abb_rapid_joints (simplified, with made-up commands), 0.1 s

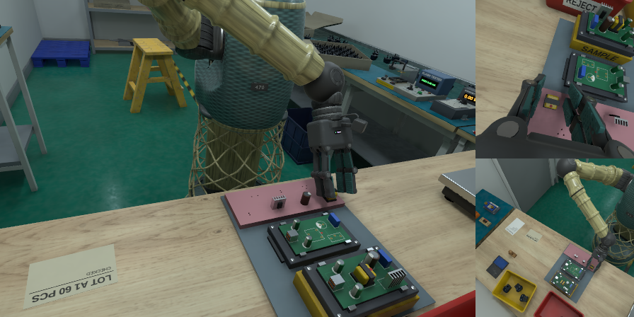R joints 124 20 59 121 69 57 96, 689 77 59, 57 13 -81, 23 -97 0, 44. Torso joints 515. Camera 1141 -246 441, -81 17 -56, 14 98 11
MoveAbsJ [123.7,20.4,58.8,120.9,69.0,56.7,95.7], v10, fine, tool0;
g_MoveTo 44.3;
Set_torso [515.2];

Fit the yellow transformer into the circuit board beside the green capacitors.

g_MoveTo 36.2;
